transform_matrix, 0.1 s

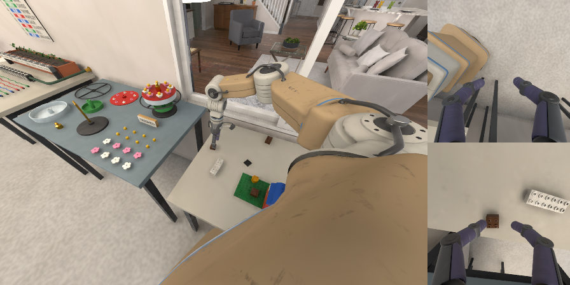R 450 -405 71, -1 1 -100, -53 85 1, 43, tips 0 -30 146, 0 30 146. L 277 342 133, 0 0 -100, 73 68 0, 51, tips 0 34 146, 0 -33 146. Base. Head -42 48. Camera 81 -53 639, 49 -45 -75, -67 -74 0
right matrix: -0.845 -0.534 -0.006 0.450 -0.534 0.845 0.013 -0.405 -0.002 0.014 -1.000 0.071; gripper: 0.043; thumb: 0.000 -0.030 0.146; index: 0.000 0.030 0.146
left matrix: -0.684 0.729 -0.004 0.277 0.729 0.684 0.002 0.342 0.004 -0.002 -1.000 0.133; gripper: 0.051; thumb: 0.000 0.034 0.146; index: 0.000 -0.033 0.146
base: 0.000 0.000 0.000
head: -0.734 0.839

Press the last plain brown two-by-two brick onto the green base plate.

right matrix: -0.836 -0.549 0.006 0.475 -0.549 0.836 0.001 -0.404 -0.005 -0.002 -1.000 0.071
left matrix: -0.684 0.729 -0.005 0.278 0.729 0.684 0.001 0.342 0.004 -0.003 -1.000 0.133; gripper: 0.052; thumb: 0.000 0.034 0.145
base: 0.000 0.000 0.001
